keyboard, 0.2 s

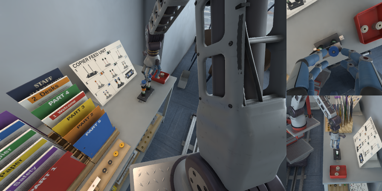R 51 420 560, 0 100 1, 81 0 59, 34, tips 18 -25 146, 18 25 146, -18 25 147, -18 -25 146. Head -9 47. Camera 574, 0 73 68, 100 0 0

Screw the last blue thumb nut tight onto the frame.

> d4 f1 w6 q25
